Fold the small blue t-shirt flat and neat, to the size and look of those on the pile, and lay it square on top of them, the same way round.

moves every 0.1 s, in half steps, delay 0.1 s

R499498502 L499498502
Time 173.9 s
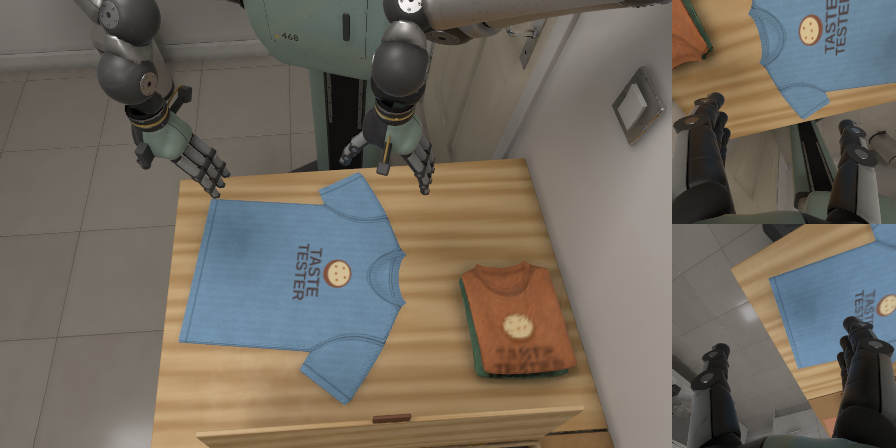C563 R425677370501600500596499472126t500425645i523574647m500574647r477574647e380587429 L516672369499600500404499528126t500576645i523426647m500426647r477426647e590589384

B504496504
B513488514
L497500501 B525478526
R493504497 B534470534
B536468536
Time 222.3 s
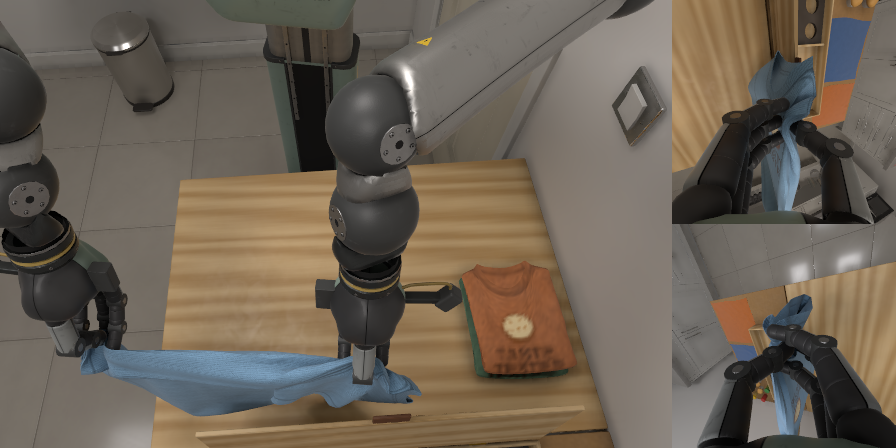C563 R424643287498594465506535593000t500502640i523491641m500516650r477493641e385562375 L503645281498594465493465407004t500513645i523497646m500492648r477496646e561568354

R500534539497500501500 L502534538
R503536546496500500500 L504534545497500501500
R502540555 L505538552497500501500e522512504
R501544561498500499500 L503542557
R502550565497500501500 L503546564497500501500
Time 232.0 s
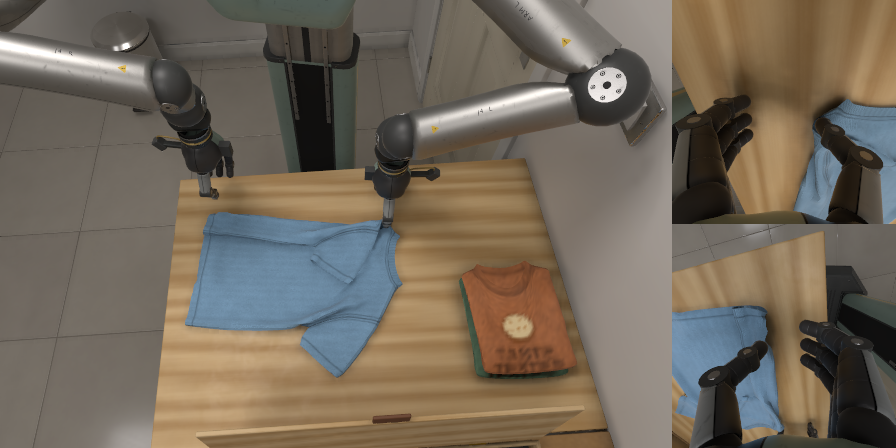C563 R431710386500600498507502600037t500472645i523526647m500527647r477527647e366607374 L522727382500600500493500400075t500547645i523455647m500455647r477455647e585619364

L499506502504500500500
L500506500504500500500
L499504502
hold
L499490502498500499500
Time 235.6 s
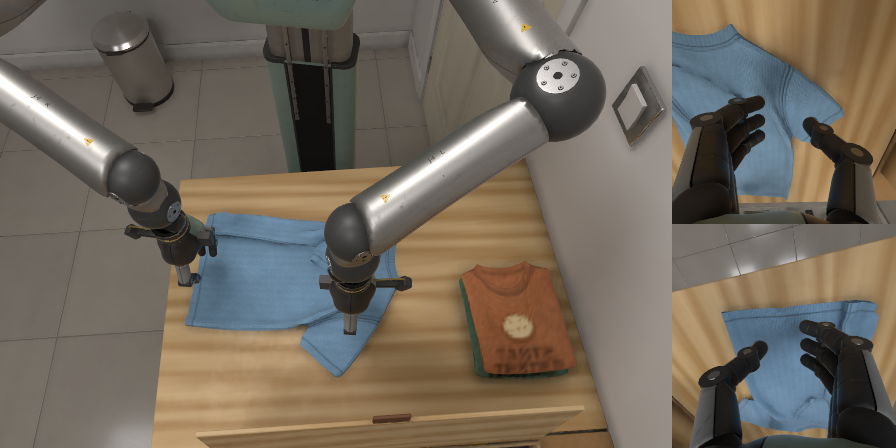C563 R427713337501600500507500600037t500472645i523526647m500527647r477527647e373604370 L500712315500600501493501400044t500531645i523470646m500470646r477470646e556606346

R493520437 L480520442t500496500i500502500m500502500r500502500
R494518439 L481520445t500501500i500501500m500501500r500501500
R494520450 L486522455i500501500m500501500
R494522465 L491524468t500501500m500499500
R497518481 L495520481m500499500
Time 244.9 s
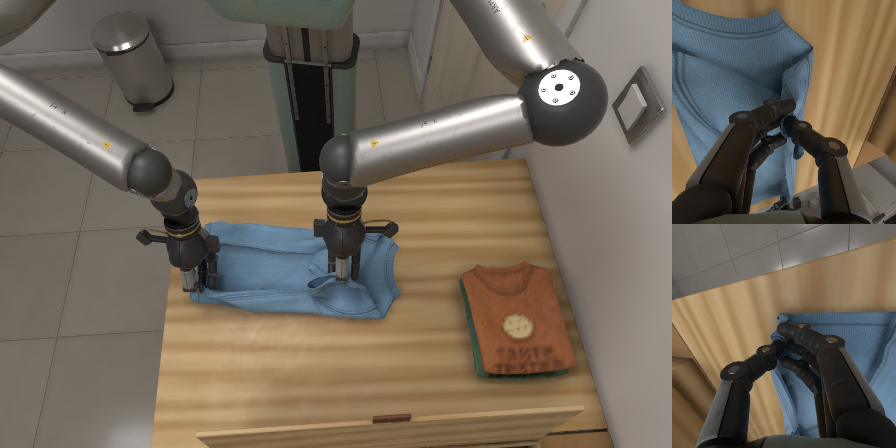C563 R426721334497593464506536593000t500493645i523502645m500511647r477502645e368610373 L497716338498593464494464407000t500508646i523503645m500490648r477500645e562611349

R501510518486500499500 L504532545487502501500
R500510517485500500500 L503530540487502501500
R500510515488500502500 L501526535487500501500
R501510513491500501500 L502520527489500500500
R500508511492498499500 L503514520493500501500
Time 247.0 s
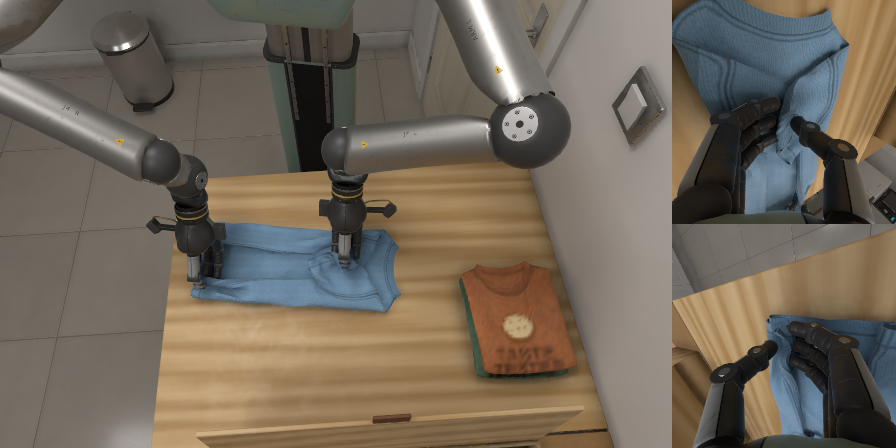C563 R426725339497589455506545589026t500478645i523518646m500522646r477518646e367614375 L498725349497589455494455411027t500522645i523482647m500478647r477482647e558622350

R500500511516500498500 L500498515516500498500i500495500m500499500
R500500515520500499500 L501498520520500499500
R500500515522500500500 L501498524522500498500
R503500519524500499500 L502498527522500498500
R502500522524500499500e510488491 L503498529522500498500
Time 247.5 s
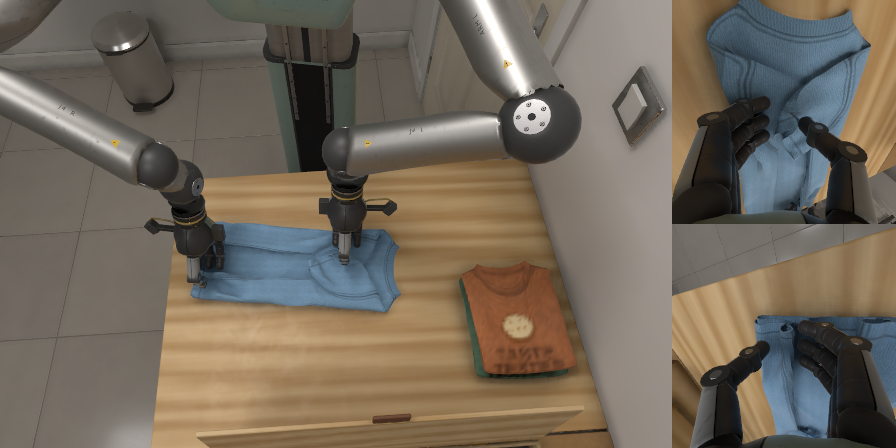C563 R427726342498596471507529595032t500474645i523525646m500524646r477525646e368613374 L498725354498596471493471405033t500526645i523476647m500475647r477476647e560619350

R502498522522500498500 L503498531522498498500
R502496522522500498500 L502498533520500499500e501490498
R500492522522500498500 L503496531516500498500e500490496
R500490522520500499500 L501494530513500499500
R500484522515500500500 L500488526513500499500
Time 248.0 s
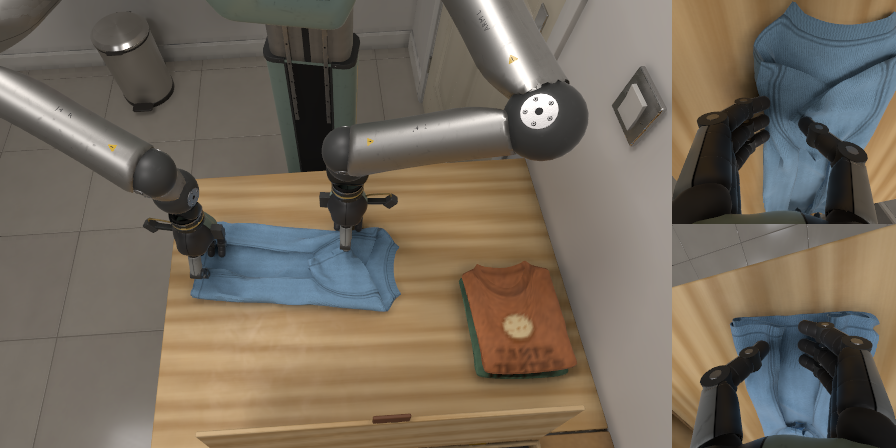C563 R427725348500600492507508599032t500474645i523525646m500524646r477525646e369611372 L499724363499599489493489401033t500526645i523476647m500475647r477476647e561618350

R501478520511500500500 L502482522511500500500
R502470516507500499500 L502472516507500499500
R502464512504500500500 L502464512505500498500
R500454506 L499452502504500500500
R500446504 L499444493504500500500
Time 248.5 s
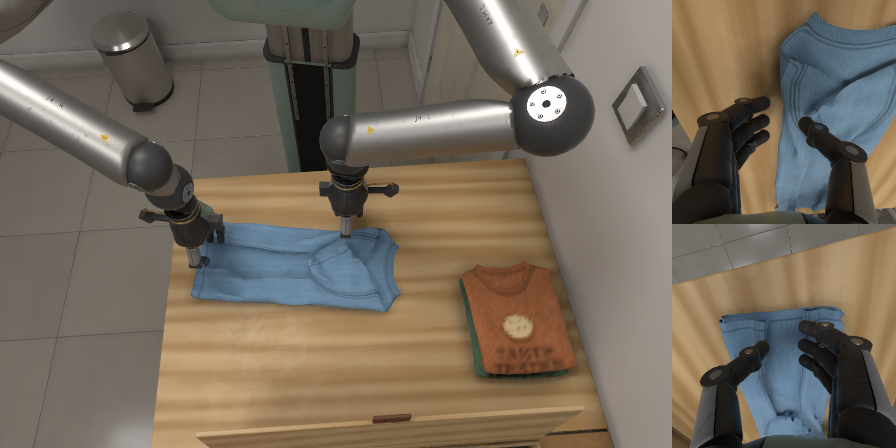C563 R427717352500600499507501600032t500474645i523525646m500524646r477525646e368605373 L499717367500600497493497400033t500526645i523476647m500475647r477476647e562612349

R502442501 L499444487504500500500
R499446502 L499446482504500500500
R499466502 L500466489
hold
hold
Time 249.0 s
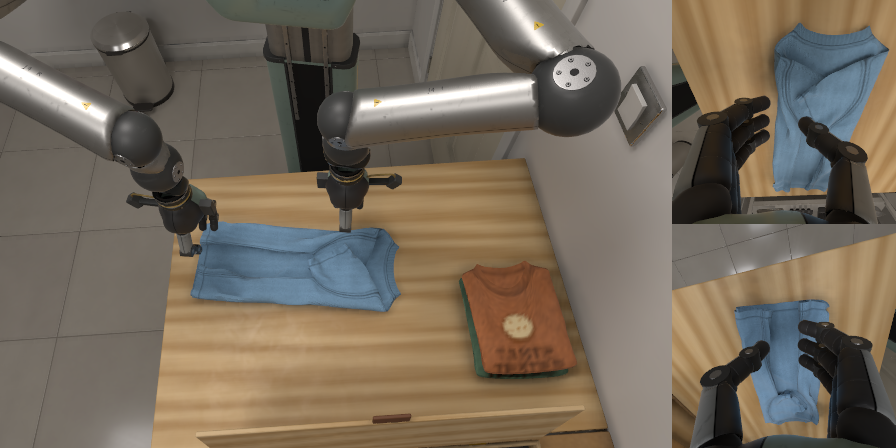C563 R427705352500600499507501600032t500474645i523525646m500524646r477525646e366599374 L499705364500600500493500400033t500526645i523476647m500475647r477476647e564605349

L500500500
R499500502500498500500t500498500i500502500m500503500r500502500 L497500501500498500500t500501500i500498500m500499500r500498500
R500500500500492500500t500494500i500505500m500506500r500505500 L488500502500492500500t500505500i500495500m500495500r500495500
R500500496503484499500 L477502504500486500500t500506500i500494500r500494500
R500502494503478499500 L469504503497480501500t500505500e467500487
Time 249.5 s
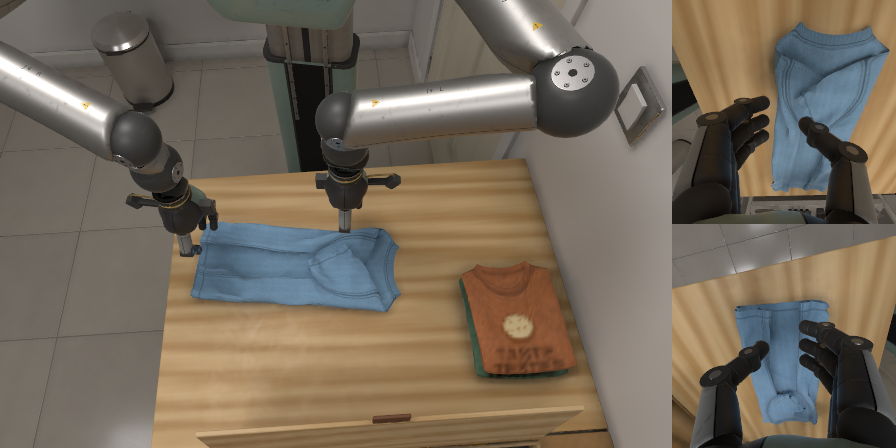C563 R428706352500600500503500600038t500471645i523527646m500527646r477527646e366599374 L497706363500600500497500400037t500528645i523473647m500473647r477473647e562606348

R499504491501476498500e509494495 L466504504497478501500m500498500e459488484
R499504491501472498500 L462502502499476502500e452482485
R499504491500470500500 L460502503499472502500m500499500
R499504491500468500500 L457504504497470501500
R500504489501466498500 L455504506497470501500
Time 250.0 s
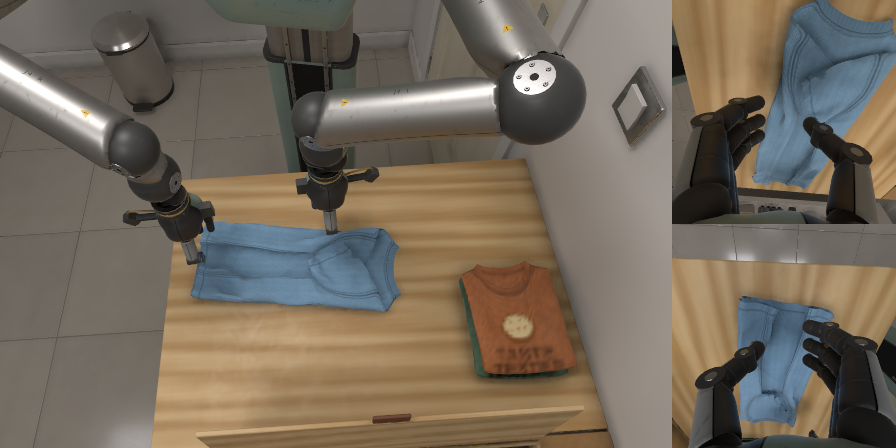C563 R427707349501600501477499597044t500468645i523530646m500530646r477529646e368598372 L487707364499600499520499402044t500532645i523470647m500470647r477470647e549604344

R501506487501464498500 L451506504499468502500
R501506487501464498500 L449506503499466502500
R501506487501462498500 L449506503497466501500
R501506487501462498500e516492491 L448506505497466501500e442498494
R501506487503462499500 L447506504497464501500e435486495
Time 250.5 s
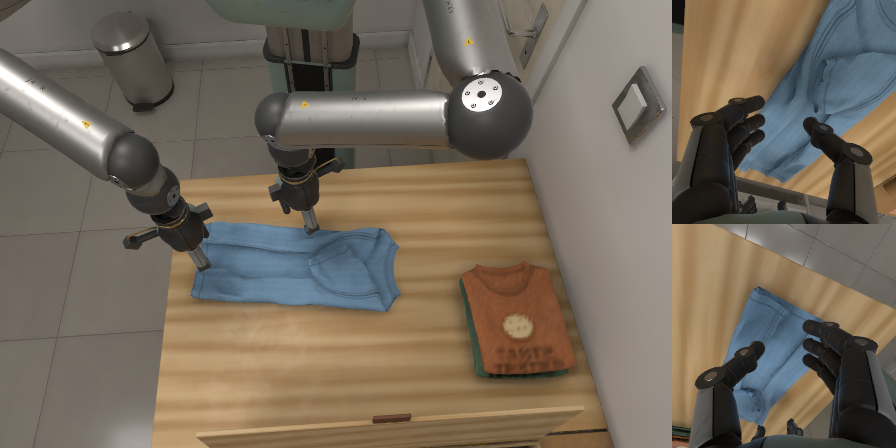C563 R427709345502600503445499584044t500468645i523530646m500530646r477530646e371597371 L473709364498600497550498413044t500532645i523470647m500470647r477470647e535607342

R501506487501462498500 L447504503497464501500e438492499
R501506487501462498500 L447506504499464502500
R501504487501462498500 L447506504499464502500
R501506486501462498500 L447504504497464503500
R501506487503462499500 L447504503497464503500e448502507
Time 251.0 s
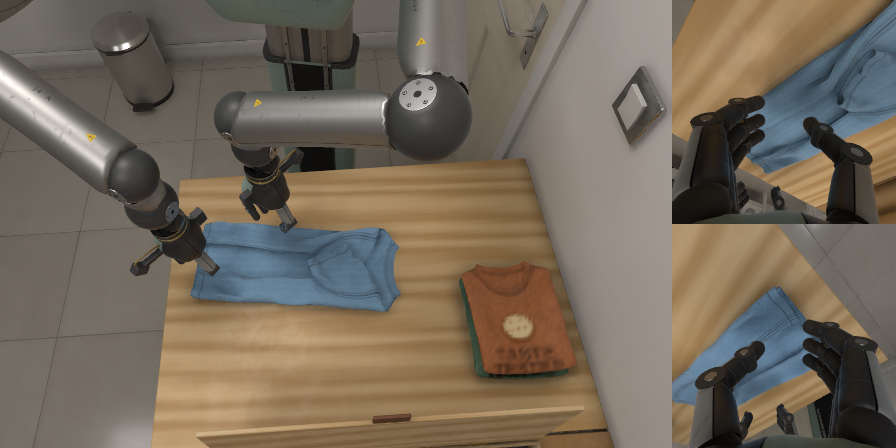C563 R427711341502600505419499558044t500468645i523530646m500530646r477530646e375596369 L458711365499600496576498435044t500532645i523470647m500470647r477470647e519609343

R501504487503464499500 L449506503497466501500e441488508
R503504488501466498500 L449506503497468501500e446498511
R502504490501468498500 L451504504499468502500e459514511
R502504490500470500500 L455504504499468504500e461514512
R501504492500472500500 L460506503497470501500
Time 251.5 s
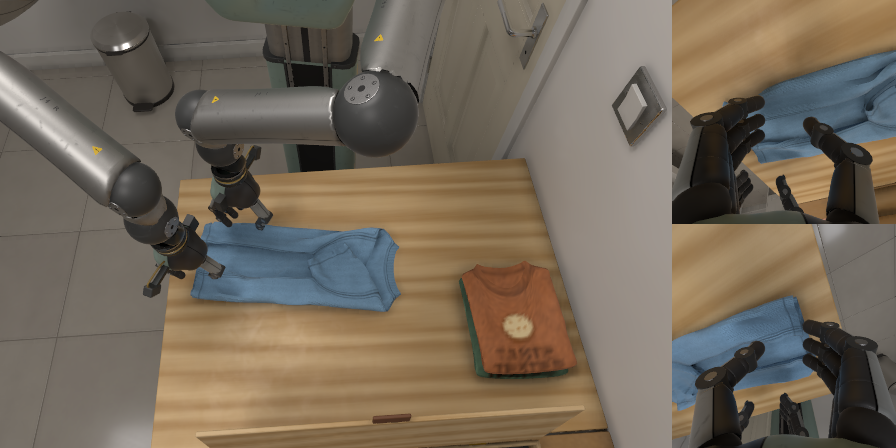C563 R427713337501600507404499529044t500468645i523530646m500530646r477530646e379595367 L444712365499600494593499463044t500532645i523470647m500470647r477470647e505610346

R501502492501474498500 L461504501497474501500
R501502492501476498500 L462502504499476502500
R501504496500480500500 L465502506499476502500
R503508499 L471502503497478501500
R502512501500498500500e501518498 L476504501497482501500
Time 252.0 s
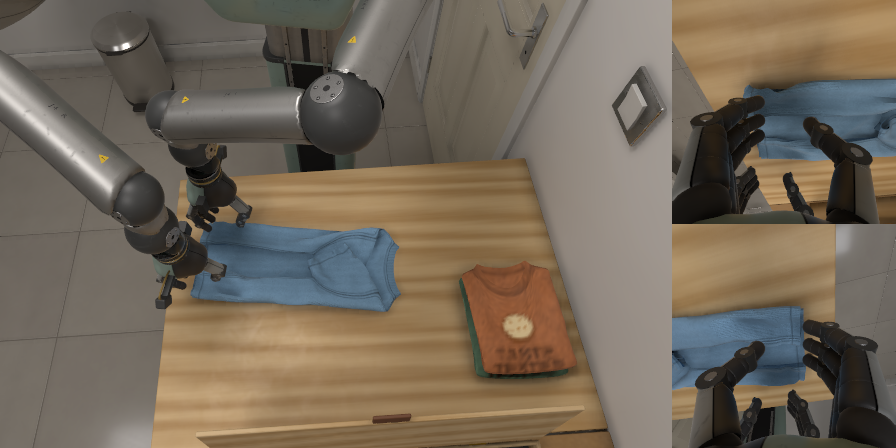C563 R427714335501600508400500507044t500468645i523530646m500530646r477530646e382595366 L433714366500600493599499487044t500532645i523470647m500470647r477470647e496613350

R502514501e496524499 L481510503
R502512501e496524499 L490518503499498502500
R501510503 L495518502
R503508503 L499514502
R504502501 L502506501
